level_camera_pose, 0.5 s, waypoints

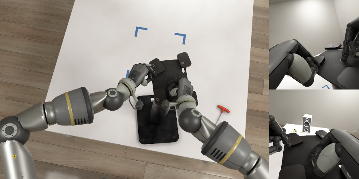R 123 933 323, -44 80 41, 47 -18 86, 0, tips 18 37 68, 15 39 104, 5 36 63, -8 34 55, -19 32 50. L 65 931 357, 60 76 25, -28 49 -83, 0, tips 18 -37 67, 15 -39 104, 5 -37 62, -9 -34 56, -19 -33 50. Camera 2155, -1 95 31, 100 1 0
R531733331456580541547482586000t500500500i500500500m500500500r500500500l500500500 L516733339560576525472549417000t500500500i500500500m500500500r500500500l500500500

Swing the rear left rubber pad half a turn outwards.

R531734331456580540547483587000i499503501l500500501 L523733346i499498501
